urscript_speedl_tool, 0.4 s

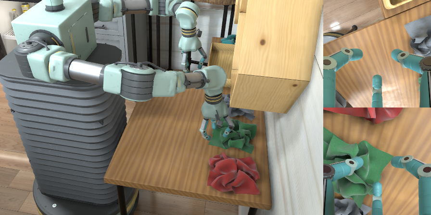R 202 796 869, 15 99 -3, -88 15 45, 53, tips 0 -34 146, 30 17 146, -30 17 147. L 129 710 1196, 11 99 -3, 99 -11 -3, 54, tips 0 35 147, 31 -18 147, -31 -17 147. Base. Camera 846, 0 62 79, 100 0 0

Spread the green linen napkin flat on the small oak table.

speedl(in_tool([0.004, 0.000, 0.001, 0.00, 0.00, 0.00]), a=5) # right
rq_move(159) # right
set_thumb([0.000, 0.000, 0.000]) # right
set_index([0.000, 0.000, 0.000]) # right
set_middle([0.000, 0.000, 0.000]) # right
speedl(in_tool([0.001, 0.000, 0.001, 0.00, 0.00, 0.00]), a=5) # left
rq_move(157) # left
set_thumb([0.000, 0.000, 0.000]) # left
set_index([0.000, 0.000, 0.000]) # left
set_middle([0.000, 0.000, 0.000]) # left
set_base([0.000, 0.000, 0.000])
